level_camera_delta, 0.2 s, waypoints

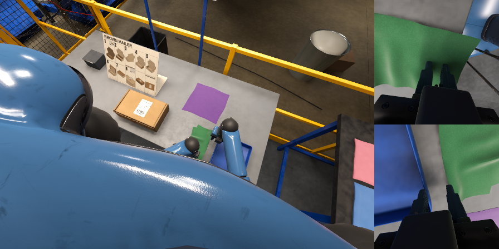R 172 831 263, -8 100 4, -90 -9 42, 36. L 23 882 179, 1 100 0, -42 0 -91, 18. Base. Camera 896, 0 92 40, 100 0 0

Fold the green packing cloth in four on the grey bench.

R500496500 L499495499500500500501 B500500500
